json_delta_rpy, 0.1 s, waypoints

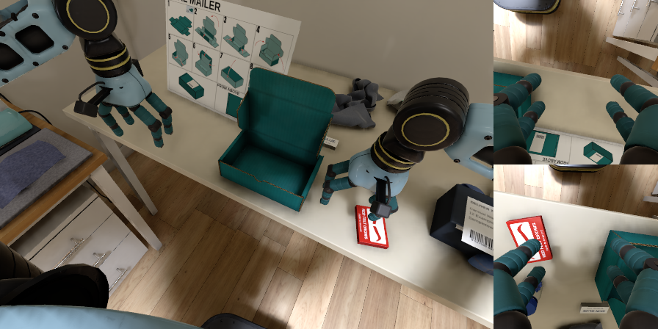R 413 -80 888, 1 10 -100, -2 100 10, 76, tips 18 -46 131, 19 46 131, -19 46 131, -19 -46 131. L 385 344 958, 0 -1 -100, -3 100 -1, 75, tips 18 46 131, 19 -46 131, -19 -46 131, -19 46 132. Base. Head 20 52. Camera 123 27 1301, 58 21 -79, 34 -94 0

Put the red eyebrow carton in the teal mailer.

{"right": {"position": {"x": 17.9, "y": -72.2, "z": -40.0}, "rotation": {"roll": -5.5, "pitch": 0.8, "yaw": 6.1}, "index": {"index_x": 0.0, "index_y": 0.3, "index_z": 0.0}, "middle": {"middle_x": 0.0, "middle_y": 0.3, "middle_z": 0.0}, "ring": {"ring_x": 0.0, "ring_y": -0.1, "ring_z": -0.1}}, "left": {"position": {"x": -1.9, "y": -0.7, "z": 0.0}, "rotation": {"roll": 0.4, "pitch": 0.0, "yaw": -1.1}, "thumb": {"thumb_x": 0.0, "thumb_y": 0.2, "thumb_z": 0.0}, "index": {"index_x": 0.0, "index_y": 0.2, "index_z": -0.3}, "middle": {"middle_x": 0.0, "middle_y": 0.0, "middle_z": -0.2}, "ring": {"ring_x": 0.0, "ring_y": -0.5, "ring_z": -0.2}}, "base": {"forward": -0.1, "left": 0.0, "turn_left": 0.0}, "head": {"pan": -0.2, "tilt": 0.0}}
